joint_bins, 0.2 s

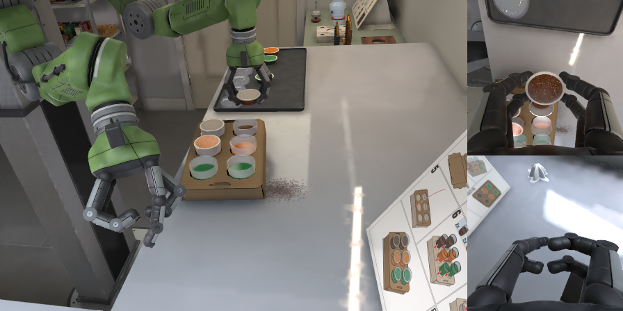R joints 36 -34 55 90 139 83 -91, 411 -528 181, 35 -61 -71, -87 -50 0, 0, tips 0 0 147, 18 11 108, -18 11 108, -18 -11 108. L joints -22 -8 44 73 125 141 -28, 457 47 98, 0 1 -100, 100 8 0, 40, tips 19 29 146, 18 -27 146, -18 -28 146, -18 28 146. Torso joints 827. Base. Camera 618 -856 545, -20 80 -56, 98 17 -9

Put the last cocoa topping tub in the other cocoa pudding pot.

128 128 128 128 128 128 128 0 128 128 128 128 128 128 128 128 128 128 128 128 108 146 117 119 131 124 152 81 128 128 128 128 128 128 128 128 128 128 128 128 128 128 128 128
